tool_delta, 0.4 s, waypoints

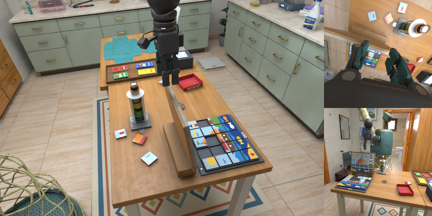R -2 344 585, 0 100 0, -26 0 97, 55. Base. Camera 653, -4 63 77, 100 6 0

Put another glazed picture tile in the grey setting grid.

R587509547500500496500 B500500500
